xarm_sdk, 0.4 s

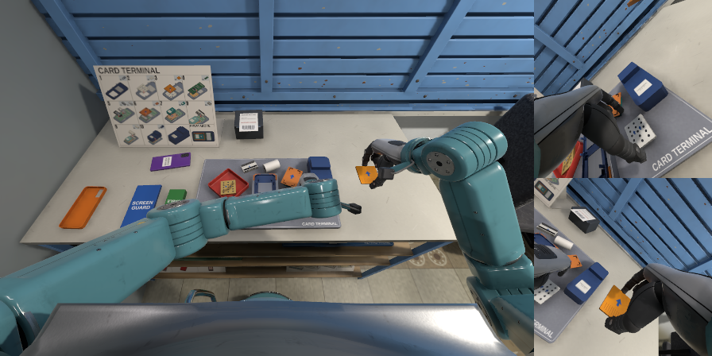R 423 -265 197, 1 0 -100, 100 1 1, 34, tips 15 13 125, 15 80 125, 7 43 68. L 420 -122 69, 1 0 -100, -100 -2 -1, 54, tips 15 3 125, 15 -89 126, 6 -43 74. Base. Head 0 54. Camera 120 0 599, 58 0 -81, 0 -100 0
right.set_servo_cartesian([423.4, -264.6, 196.8, 179.2, -0.1, 90.8])
right.set_gripper_position(302)
right.move_thumb(15.1, 12.6, 124.5)
right.move_index(15.1, 80.2, 125.1)
right.move_middle(6.7, 43.4, 68.3)
left.set_servo_cartesian([420.2, -122.2, 69.1, -179.3, -0.1, -89.1])
left.set_gripper_position(476)
left.move_thumb(15.1, 2.6, 124.7)
left.move_index(15.3, -88.9, 125.6)
left.move_middle(6.4, -43.5, 74.0)
base.move(0.0, 0.0, 0.0)
head.move(0.0, 54.4)

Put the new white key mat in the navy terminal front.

right.set_gripper_position(173)
right.move_thumb(15.1, 16.7, 124.4)
right.move_index(15.0, 76.5, 125.4)
right.move_middle(6.7, 43.4, 68.1)
left.set_servo_cartesian([420.3, -122.6, 58.7, -179.3, -0.1, -89.1])
left.set_gripper_position(399)
left.move_thumb(15.1, -5.6, 124.5)
left.move_index(15.3, -87.2, 125.6)
left.move_middle(6.4, -44.1, 73.4)
base.move(-0.1, 0.0, 0.0)
